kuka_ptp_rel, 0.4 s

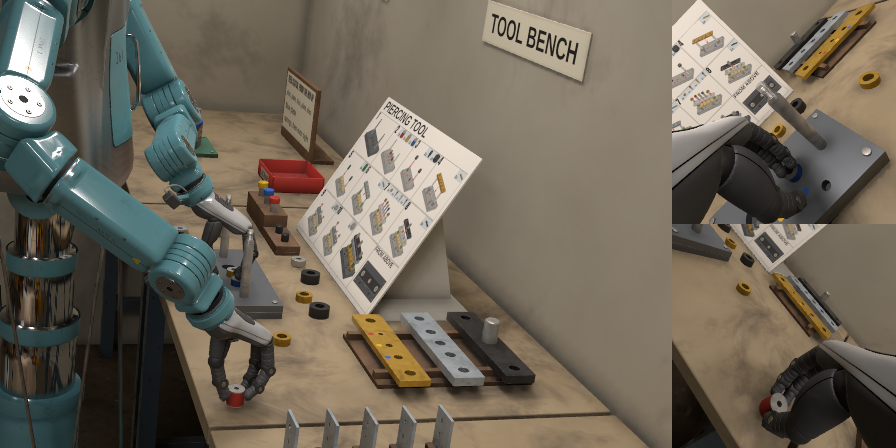R joints -5 67 -21 77 108 -31 -60, 361 -494 848, 0 0 -100, 88 47 0, 17, tips 16 29 124, 24 62 125, 6 60 125. L joints 36 -6 -88 85 -5 -94 94, 332 -100 872, 2 -1 -100, -99 -13 -2, 27, tips 15 -26 124, 24 -68 126, 6 -68 126. Torso joints 430. Base. Camera 325 -1788 1520, 10 95 -31, 99 -7 12

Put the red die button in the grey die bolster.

R: PTP_REL {A1 -7.14, A2 11.40, A3 -5.77, A4 22.13, A5 -14.88, A6 13.08, A7 23.43}
R: GRIP(1.8)
R: SET_thumb({thumb_x -0.3, thumb_y 3.2, thumb_z -1.2})
R: SET_middle({middle_x -0.1, middle_y -1.1, middle_z -0.5})
L: PTP_REL {A1 2.01, A2 2.15, A3 2.14, A4 4.56, A5 1.89, A6 -2.19, A7 -2.29}
L: GRIP(28.9)
L: SET_index({index_x -0.5, index_y 0.9, index_z -1.2})
